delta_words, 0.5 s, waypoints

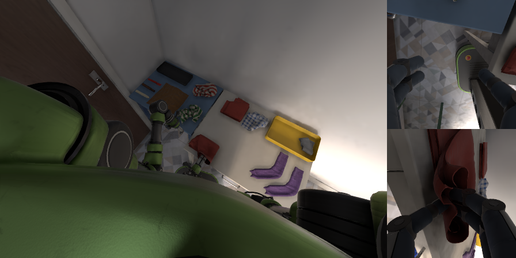R 64 865 159, 49 42 76, 24 -91 35, 0, tips 0 -11 142, 12 4 146, -12 2 145. L -126 810 341, -2 100 1, 88 2 -48, 75, tips 0 47 146, 12 -45 146, -12 -45 147. Base. Camera 1670, 0 92 39, 100 0 0

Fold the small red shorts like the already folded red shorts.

R left 3 up 3 near 4 tipaway 0 open 26t500489503i500516500m500519502 L right 0 open 1t500500500i500500500m500500500
